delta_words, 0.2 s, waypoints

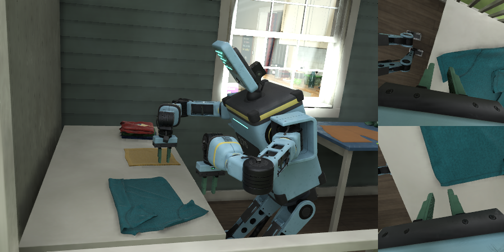R -77 610 1623, 0 100 0, -95 0 -32, 31. L 126 611 1312, 0 100 -1, -94 -1 -33, 31. Base. Camera 1514, 2 26 97, 100 -8 0

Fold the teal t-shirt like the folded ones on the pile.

R left 2 down 1 near 1 tipaway 0 L left 2 down 1 near 1 tipaway 0 B486499500
